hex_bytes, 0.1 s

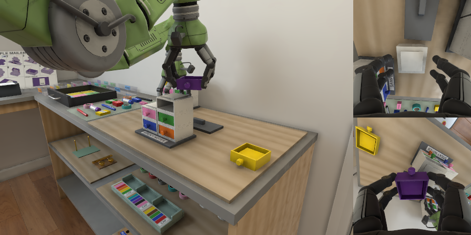R 35 88 572, 7 98 21, -95 1 32, 62, tips 18 -39 146, 18 39 147, -18 39 147, -18 -39 147. L -11 199 805, 0 100 0, -68 1 -73, 85, tips 18 51 147, 18 -50 147, -18 -51 147, -18 51 147. Base. Camera 275, -1 32 95, 100 2 0

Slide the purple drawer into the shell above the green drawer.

8A88A87D78438138E29F780080080080080080080080080080080080080080080080080080051F800800800800800800800800800800800800800800800
